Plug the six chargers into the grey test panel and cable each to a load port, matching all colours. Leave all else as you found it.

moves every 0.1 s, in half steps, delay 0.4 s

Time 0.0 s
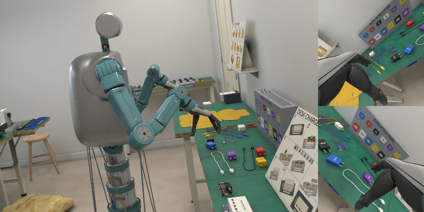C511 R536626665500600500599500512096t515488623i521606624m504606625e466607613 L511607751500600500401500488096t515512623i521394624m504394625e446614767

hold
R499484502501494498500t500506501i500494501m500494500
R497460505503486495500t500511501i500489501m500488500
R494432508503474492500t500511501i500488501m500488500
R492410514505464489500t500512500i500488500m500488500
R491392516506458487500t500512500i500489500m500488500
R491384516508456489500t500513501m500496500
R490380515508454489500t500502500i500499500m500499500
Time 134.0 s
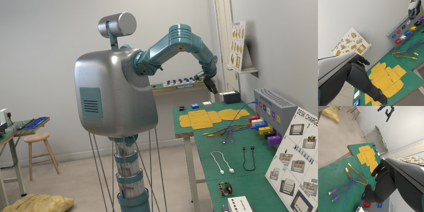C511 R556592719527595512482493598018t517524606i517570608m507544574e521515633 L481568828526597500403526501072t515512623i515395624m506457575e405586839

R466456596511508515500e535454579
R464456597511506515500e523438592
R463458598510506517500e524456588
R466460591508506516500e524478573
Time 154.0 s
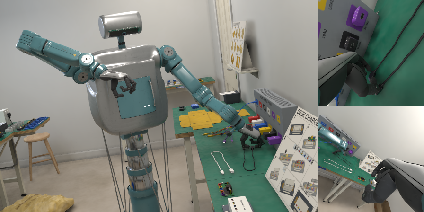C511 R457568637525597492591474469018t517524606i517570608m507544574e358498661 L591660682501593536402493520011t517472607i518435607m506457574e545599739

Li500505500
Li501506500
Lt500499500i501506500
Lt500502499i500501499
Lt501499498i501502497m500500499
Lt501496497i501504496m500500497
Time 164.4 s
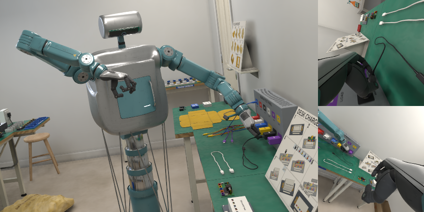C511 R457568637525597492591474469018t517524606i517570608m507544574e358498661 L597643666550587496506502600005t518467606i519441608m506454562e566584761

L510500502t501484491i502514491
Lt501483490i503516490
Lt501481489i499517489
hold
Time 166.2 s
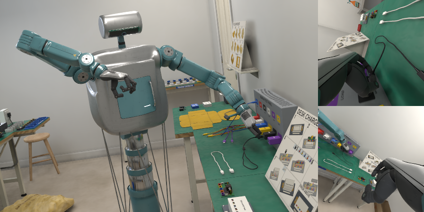C511 R457568637525597492591474469018t517524606i517570608m507544574e358498661 L598643666550586496506502600004t519467607i519441608m506454563e566584761

hold
Li502509495
hold
L500500500499500502500
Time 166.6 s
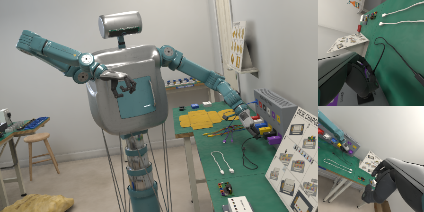C511 R457568637525597492591474469018t517524606i517570608m507544574e358498661 L596643666550586496506502600005t519467606i519440608m506454562e566584762

L500500500499500504500
L500500500501500506500
L498500499501500506500
L498500499501500506500
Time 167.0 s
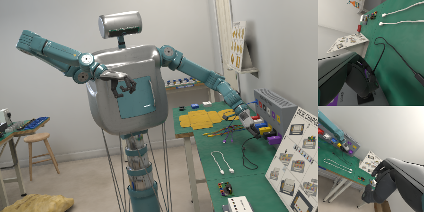C511 R457568637525597492591474469018t517524606i517570608m507544574e358498661 L596643666550587496506502600005t519467606i518440608m506454562e566584762

L498500499501500506500
L498500499500500507500
L499500502500500507500
L499500502501500506500
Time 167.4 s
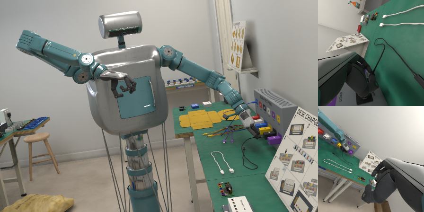C511 R457568637525597492591474469018t517524606i517570608m507544574e358498661 L596643666547588496506502600005t519467606i518440608m506454562e566583762

L498500499501500506500
L498500499500500507500
L498498499500500507500
L500498500501500506500
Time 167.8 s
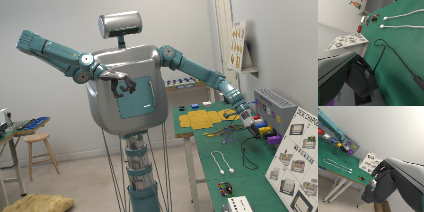C511 R457568637525597492591474469018t517524606i517570608m507544574e358498661 L595643666542590496505502600005t519467606i518440608m506454562e567583761

L503500500499500504500
L504502501500500503500
L504500501500500503500
hold
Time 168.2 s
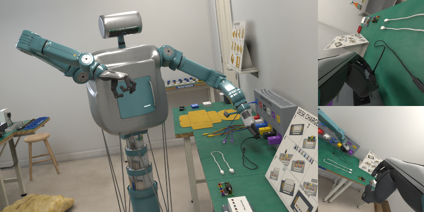C511 R457568637525597492591474469018t517524606i517570608m507544574e358498661 L595643666538592496505502600005t519467606i518440608m506454562e567582761

L500500500
hold
hold
L498500499501500496500
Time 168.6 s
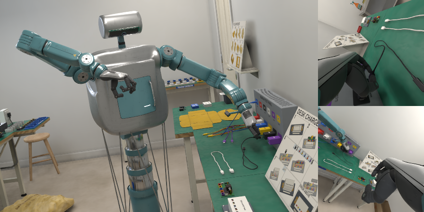C511 R457568637525597492591474469018t517524606i517570608m507544574e358498661 L595643666536593497505502600005t519467606i518440608m506454562e567581760

L497500500500500493500
L497500500499500494500
L499500502499500494500
L500498500500500493500
L498498499
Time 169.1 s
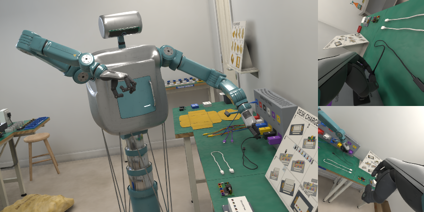C511 R457568637525597492591474469018t517524606i517570608m507544574e358498661 L595643666538593497505501600005t519467606i518440608m506454562e567581760

L498500499499500494500
L497500500500500493500
L497500500500500493500
L498500499501498496500t499493496m500500501
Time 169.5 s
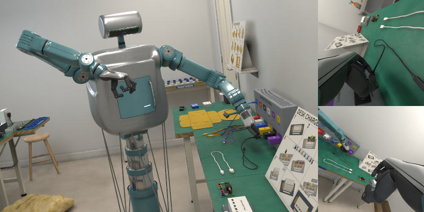C511 R457568637525597492591474469018t517524606i517570608m507544574e358498661 L595643666542591497505501600005t519467606i518440608m506454562e567582761

L498500499501500496500
L498500499499500494500
L502500501500500493500
L503500500
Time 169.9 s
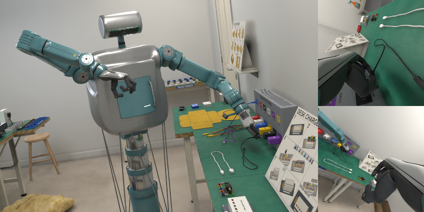C511 R457568637525597492591474469018t517524606i517570608m507544574e358498661 L595643666546589497505501600005t519467606i518440608m506454562e566583761

L503500500
hold
hold
L502500501498498499500
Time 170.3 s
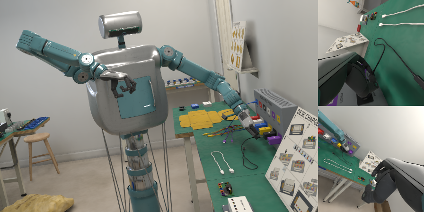C511 R457568637525597492591474469018t517524606i517570608m507544574e358498661 L595643666549587497505501600005t518467606i519440608m506454563e566584761

hold
L500500500497498500500
L500500500496498499500
L502500501496498499500
L502500501497498500500
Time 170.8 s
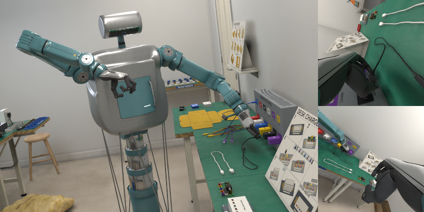C511 R457568637525597492591474469018t517524606i517570608m507544574e358498661 L595643666550587497504501600005t518467606i519440608m506454563e565584761

L502498501497498500500t500493497i501510494
L502500501497498500500
L503500500
L504500501
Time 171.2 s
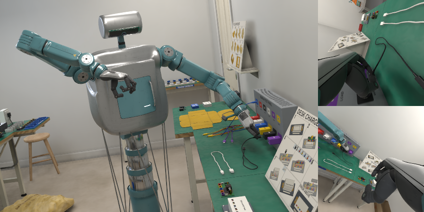C511 R457568637525597492591474469018t517524606i517570608m507544574e358498661 L596643666550586495503504600005t518467606i519440608m506454563e565585762

L506500499
L507500500
L506500499
L504498501
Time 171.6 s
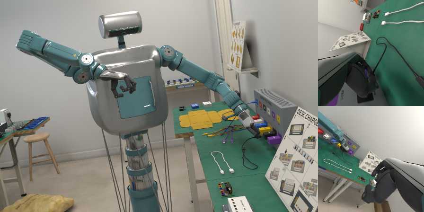C511 R457568637525597492591474469018t517524606i517570608m507544574e358498661 L596643666550587494502505600005t518467606i518440608m506454563e565585763

L506498502
L509500501
L509500501t500490496i502511493
L509500501t501488495i503513492
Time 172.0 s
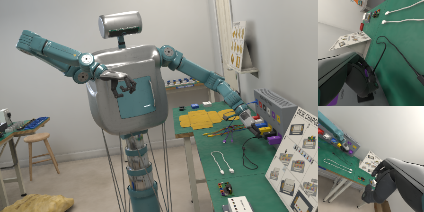C511 R457568637525597492591474469018t517524606i517570608m507544574e358498661 L597643666550587495502505600005t518467606i518441608m506454563e565585762

L510500502t501486493i503514491
L512500504t501484492i503516490
Lt501482490i502517488
L509502501t501481490i502518488
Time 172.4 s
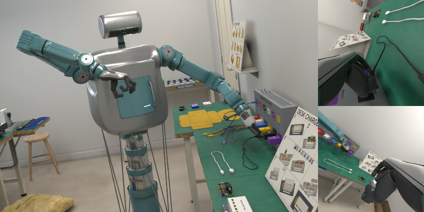C511 R457568637525596492591474469018t517524606i517570608m507544574e358498661 L598642666550587494502505600005t518467607i518441607m506454563e565585762

hold
hold
Lt501484492i503516490
L508502503500498500500t500493497i501507496
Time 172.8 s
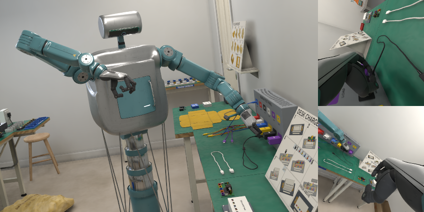C511 R457568637525596492591474469018t517524606i517570608m507544574e358498661 L598642666550587494502505600005t518467607i519441607m506454563e566584762

Lt500501500i499500500
Li500499500
Lt500503500i500498500
Lt500503501i500498500
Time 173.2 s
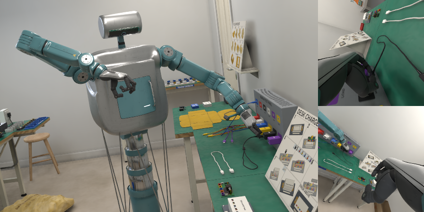C511 R457568637525596492591474469018t517524606i517570608m507544574e358498661 L598642666550587494502505600005t518467607i519441607m506454563e565584762

Lt500504500i500497500
L500500500t500501500
hold
L492502497503500500500i499499500m500501505
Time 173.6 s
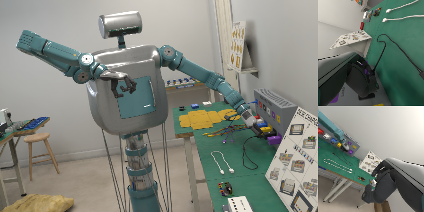C511 R457568637525597492591474469018t517524606i517570608m507544574e358498661 L599642667550587495501505600007t518469607i518439608m506454563e566584762

L482504497506500499500t499500500i499499500m500502507
L478504497506500499500m500502507
L481504499506498499500m500500506
L488504499m500500504
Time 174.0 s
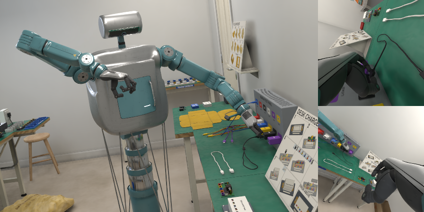C511 R457568637525597492591474469018t517524606i517570608m507544574e358498661 L599643667550587495501505600011t518471607i518436608m506454563e566584762

hold
Lm500500502
hold
Lt500498500i500502500
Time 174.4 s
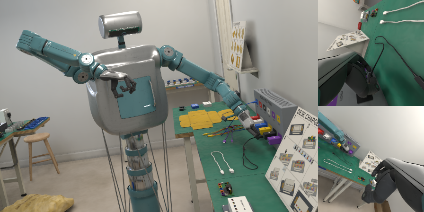C511 R457568637525597492591474469018t517524606i517570608m507544574e358498661 L595643666550586499501501600011t517471607i518435608m506456572e565585761

L499502494502500501500t500495500i500505500
L498504489
L499504492502502501500t500496500i501505500
Li501505500
Lt500503500i501505500
Lt500504499i500505500
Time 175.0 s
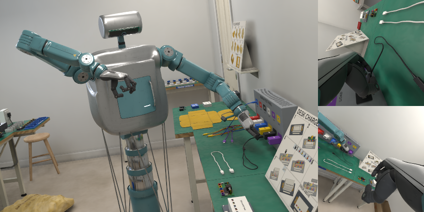C511 R457568637525597492591474469018t517524606i517570608m507544574e358498661 L595644666550587499501501600008t517470607i518437608m506456574e564586760

L502500501t500497498i500504498
L504500505t501490495i501507495m500500497
L507498507t502484493i503511492
L509498504t502485493i503512493m500500497
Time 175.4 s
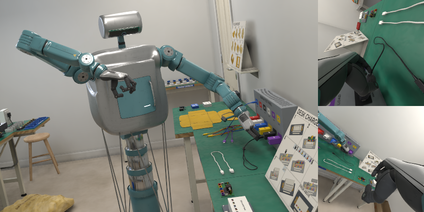C511 R457568637525597492591474469018t517524606i517570608m507544574e358498661 L595644665550587499501500600003t518467607i519443608m506456574e564586759

L513498502m500500497
L516500502t502485492m500500497
L520500502t501485492i503513492m500500497
L522498503m500500497
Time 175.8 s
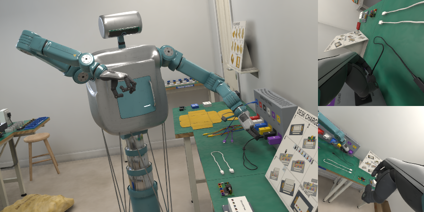C511 R457568637525597492591474469018t517524606i517570608m507544574e358498661 L595644666549587499502500600001t518467606i519445607m506456572e564586760

L527496504
L529496504500498497500m500500497
L533498506
L534498507m500500497
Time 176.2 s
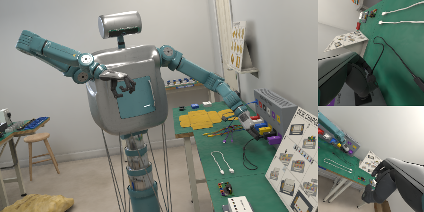C511 R456568637525596492591474468018t517524606i517570608m507544574e358498661 L595644666549587499502500600000t518466606i519445608m506456568e565585759

L539498508
L540496509
L540496509m500499499
L531498507t500488494i502510495
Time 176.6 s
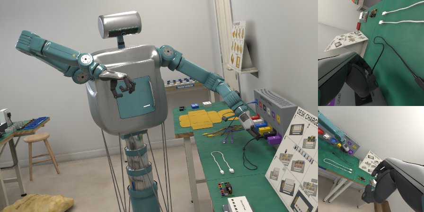C511 R456568637525596492591474468018t517524606i517570608m507544574e358498661 L596644665549587499502500600000t519466606i519445607m507456565e565585759

L521498505
L509498501
L504500501
hold
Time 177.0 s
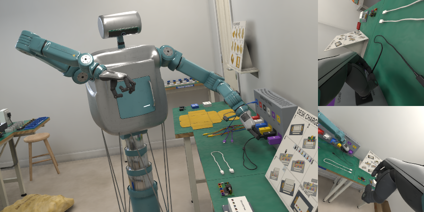C511 R456568637525596492591474468018t517524606i517570608m507544574e358498661 L597644665549587499502500600000t520463604i520448605m507456563e565585759

hold
Lt500488493i502511494
Lt500491495i502507496m500500502
Lt499498499i500498500m500503504
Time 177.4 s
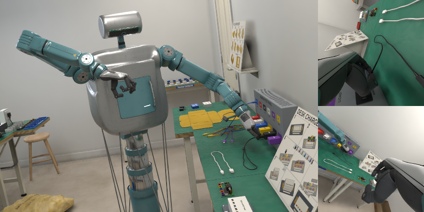C511 R457568637525597492591474469018t517524606i517570608m507544574e358498661 L597644666550586499502500600000t519463605i519448606m507455563e565586760

Lt499505501i499491502m500500507
Lt498506502i498489502m500500509
Lt498507502i498489502
Lt498506501i498492501m500500505
Lt498504501i500498500
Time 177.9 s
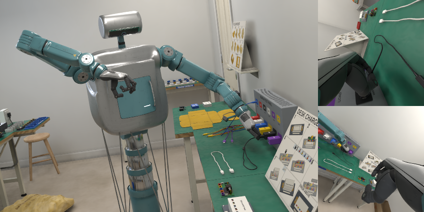C511 R457568637525597492591474469018t517524606i517570608m507544574e358498661 L597644666550587499502500600000t519463605i519448606m507456564e564586759

L502498501i500502500
L487484501
L467468501499498502500t499499500
L455466505497484505500t500498500
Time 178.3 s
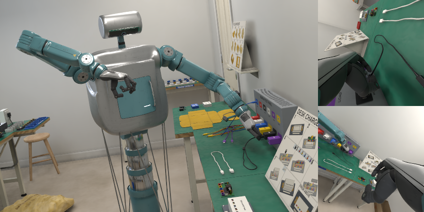C511 R457568637525597492591474469018t517524606i517570608m507544574e358498661 L597644665550587499501500600008t519469606i518436608m507456573e565585759

L453474511492466511500
L465490515490452515500
L481504516488446516500e478528497
L488514516486446517500
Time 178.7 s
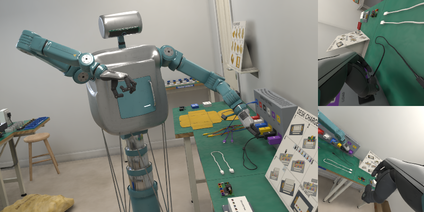C511 R457568637525597492591474469018t517524606i517570608m507544574e358498661 L594641666550587499501500600009t517471607i518437608m507456574e565585761

L490516518486446517500
L491516520487444518500
L492516519488444516500
L492518519487444515500
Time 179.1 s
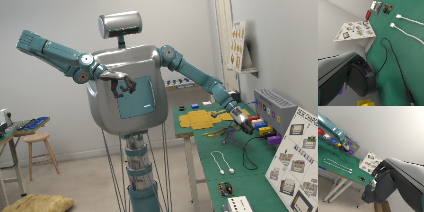C511 R457568637525597492591474469018t517524606i517570608m507544574e358498661 L587638669540591507470506595008t517469607i518437608m507456574e561590761

L491516520487446515500
L491518520487446515500
L492518519487446515500
L492530519488452516500
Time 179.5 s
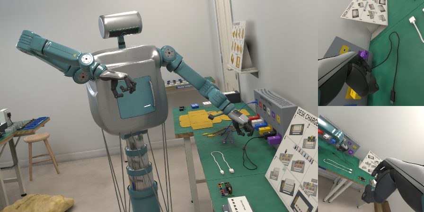C511 R457568637525597492591474469018t517524606i517570608m507544574e358498661 L584642673524596511434508575008t517469607i518437608m507456574e555597760

L493544517491458513500e474516492
L495552511494472508500
L497552505497486505500
L499534502
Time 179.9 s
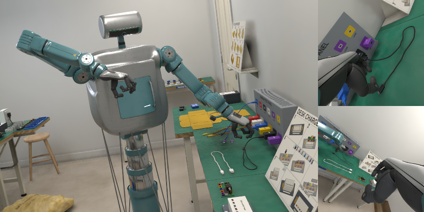C511 R457568637525597492591474469018t517524606i517570608m507544574e358498661 L582646677509599507409505542008t517469607i518437608m507456574e548602757

hold
L500502500
hold
hold
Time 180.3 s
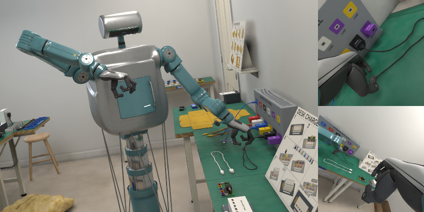C511 R457568637525597492591474469018t517524606i517570608m507544574e358498661 L580655679500600503402499521008t517469607i518437608m507456574e543605756

Le490506498
Le476514496
Le470516494
hold
hold
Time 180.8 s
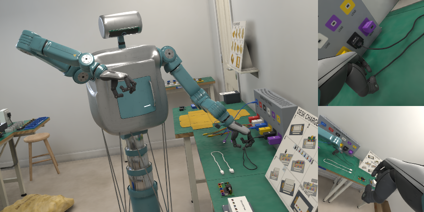C511 R457568637525597492591474469018t517524606i517570608m507544574e358498661 L580657679500600503402499521008t517469607i518437608m507456574e542605756

L500512500501498498500
L500522500
L500524500500500497500
L500522500
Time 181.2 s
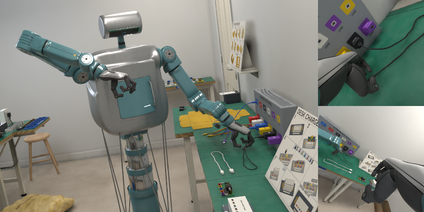C511 R457568637525597492591474469018t517524606i517570608m507544574e358498661 L580657679500600503402499521008t517469607i518437608m507456574e538608755

L500514500
hold
hold
L499508502t501498500i500502501
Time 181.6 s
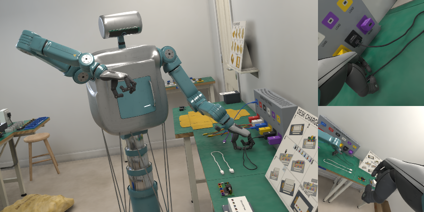C511 R457568637525597492591474469018t517524606i517570608m507544574e358498661 L580661679501600504402500520008t517469607i518437608m507456574e537608754

Lt501496500i501505501
hold
Lt500496500i500505500
L497508500i500505500
Lt500498500
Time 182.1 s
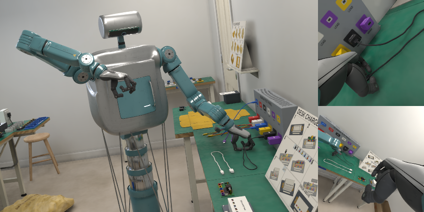C511 R457568637525596492591474469018t517524606i517570608m507544574e358498661 L580662679502600503402501521007t517469606i518438607m507456574e537608754

Lt500498500i500504501
Lt500498500i500504500
Lt500497500
Lt501500500i500503500
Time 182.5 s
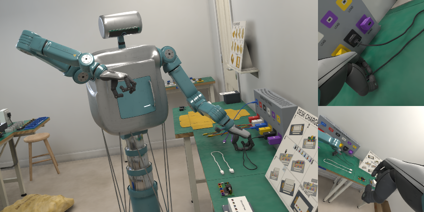C511 R457568637525597492591474469018t517524606i517570608m507544574e358498661 L580662679502600503402501521000t517465606i519443607m507456574e537608754

Lt500498498i500502499m500500499
L496504502t501497498i501504499m500500497
L496492502
L499476502t501496498i501504498m500500497
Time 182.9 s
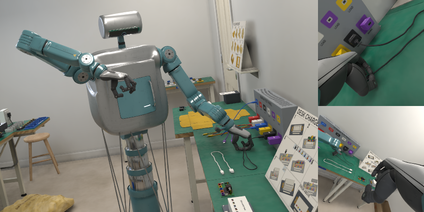C511 R457568637525597492591474469018t517524606i517570608m507544574e358498661 L581662679502600503402501520000t517463606i519446607m507456574e537608754

L502464501t501495498i501504498m500500497
L500466500i501505497m500500497
L498480499t501494498m500500497
Lt500496499i500504498m500500497
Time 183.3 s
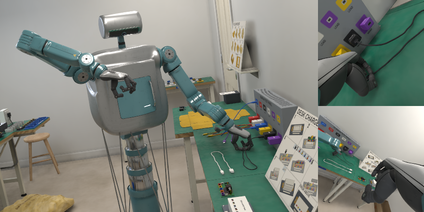C511 R457568637525597492591474469018t517524606i517570608m507544574e358498661 L580661679502600503402501521000t518463606i519447608m507456572e537608754

Lt500497499i500503498m500500497
hold
hold
L502488504500504500500t501495498i501506497m500499499
